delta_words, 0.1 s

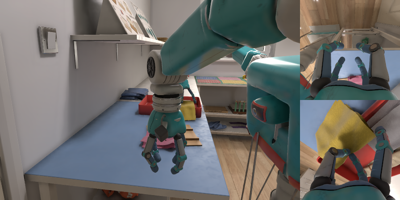R 176 291 1128, -1 100 0, 8 0 100, 0, tips 0 -8 120, 76 0 122, 0 5 118, -75 0 122. L 36 251 421, 1 100 -1, -82 0 -57, 43, tips 0 29 123, 28 0 123, 0 -28 123, -28 0 123. Base. Camera 371, 0 24 97, 100 0 0

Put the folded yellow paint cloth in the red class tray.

R down 4 away 11 cw 1t500514490i499500500m500481486r500500500 L right 0 open 1t500501500i500500500m500499500r500500500 B500500500
